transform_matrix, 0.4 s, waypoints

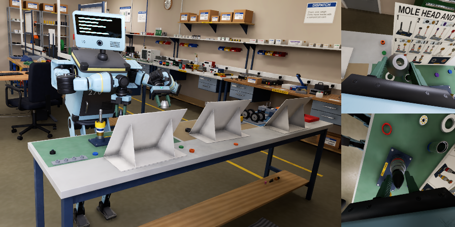R 429 -17 980, 0 1 -100, 77 64 1, 36. L 570 199 1063, 67 -10 -74, -15 -99 0, 57. Base. Camera 1902 -775 1438, -77 59 -25, 59 80 9
right matrix: -0.639 0.769 0.004 0.429 0.769 0.639 0.005 -0.017 0.001 0.007 -1.000 0.980; gripper: 0.036
left matrix: 0.729 -0.154 0.667 0.570 -0.112 -0.988 -0.105 0.199 0.675 0.002 -0.737 1.063; gripper: 0.057
base: 0.000 0.000 0.000

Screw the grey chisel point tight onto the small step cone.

right matrix: -1.000 -0.009 0.005 0.429 -0.009 1.000 0.004 -0.018 -0.005 0.004 -1.000 0.980
left matrix: 0.728 -0.153 0.668 0.570 -0.112 -0.988 -0.105 0.199 0.676 0.002 -0.737 1.063; gripper: 0.047
